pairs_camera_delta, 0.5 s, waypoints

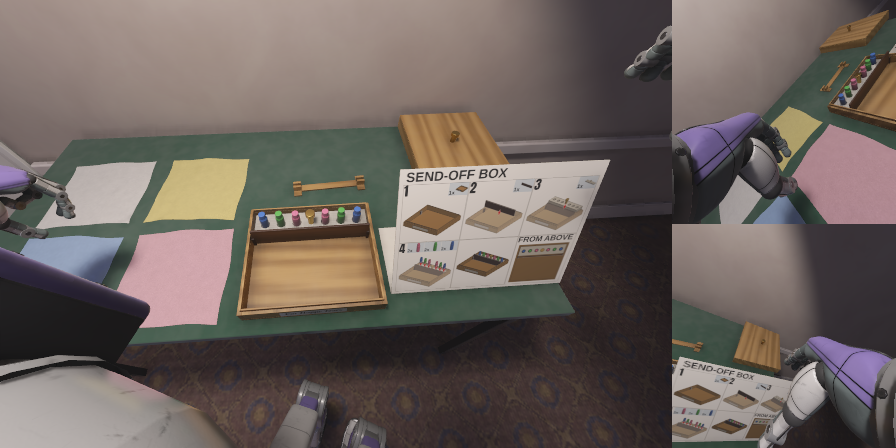R 325 -128 256, 0 57 82, 31 -78 54, 96, tips 15 -12 123, 21 106 124, 4 106 125, -13 107 122. L -485 -4 441, 0 57 82, -31 78 -54, 29, tips 14 -25 124, 24 -69 125, 6 -69 125, -10 -40 66. Base. Head 18 55. Camera 1392, 0 -57 -82

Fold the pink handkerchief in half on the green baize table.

R: position x=+0 y=+0 z=+0 rotation rx=-0.1 ry=+0.0 rz=+0.0 | L: position x=+0 y=+0 z=+1 grip=+1 thumb thumb_x=+0 thumb_y=+0 thumb_z=+0 ring ring_x=+0 ring_y=+0 ring_z=+0 | base forward=-18 left=+54 turn_left=+3.1
